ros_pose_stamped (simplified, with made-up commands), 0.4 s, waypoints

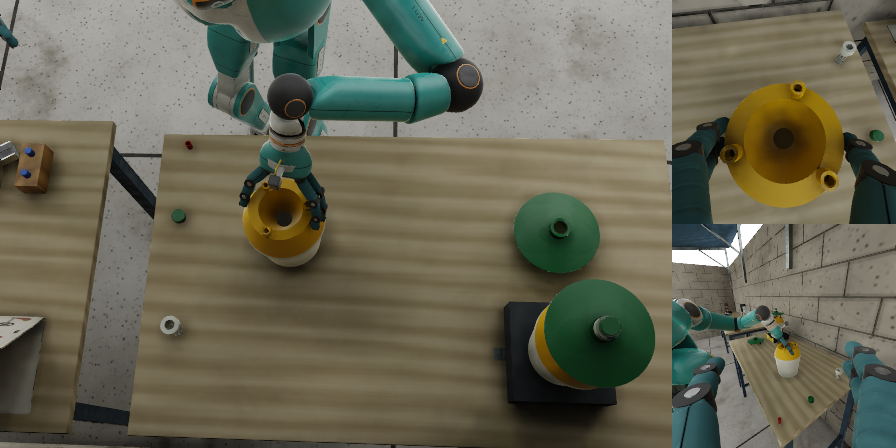R 346 -157 385, 20 98 -7, 98 -19 2, 126, tips 0 -75 146, 12 74 147, -12 74 147. L 450 310 167, 50 6 -86, 14 -99 1, 122, tips 0 71 146, 12 -66 148, -12 -70 146. Base. Camera 769 611 1318, -27 -17 -95, -41 91 -4
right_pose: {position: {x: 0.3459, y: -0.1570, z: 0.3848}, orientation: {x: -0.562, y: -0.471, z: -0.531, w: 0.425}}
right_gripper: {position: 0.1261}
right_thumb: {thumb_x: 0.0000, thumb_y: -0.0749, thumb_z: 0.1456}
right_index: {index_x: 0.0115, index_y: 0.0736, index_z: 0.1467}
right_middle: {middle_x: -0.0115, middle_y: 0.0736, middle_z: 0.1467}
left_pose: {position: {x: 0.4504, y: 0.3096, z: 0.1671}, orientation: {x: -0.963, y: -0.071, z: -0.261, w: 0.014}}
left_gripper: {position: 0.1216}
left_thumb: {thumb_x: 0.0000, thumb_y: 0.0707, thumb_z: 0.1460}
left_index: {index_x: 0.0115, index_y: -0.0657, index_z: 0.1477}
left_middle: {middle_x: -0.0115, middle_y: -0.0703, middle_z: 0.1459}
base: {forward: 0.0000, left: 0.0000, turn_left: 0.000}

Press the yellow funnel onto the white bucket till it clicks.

right_pose: {position: {x: 0.3453, y: -0.1570, z: 0.3857}, orientation: {x: -0.561, y: -0.472, z: -0.531, w: 0.425}}
left_pose: {position: {x: 0.4505, y: 0.3097, z: 0.1717}, orientation: {x: -0.963, y: -0.071, z: -0.261, w: 0.014}}
left_gripper: {position: 0.1065}
left_thumb: {thumb_x: 0.0000, thumb_y: 0.0519, thumb_z: 0.1498}
left_index: {index_x: 0.0115, index_y: -0.0544, index_z: 0.1500}
left_middle: {middle_x: -0.0115, middle_y: -0.0554, middle_z: 0.1499}
base: {forward: -0.0001, left: 0.0000, turn_left: 0.000}
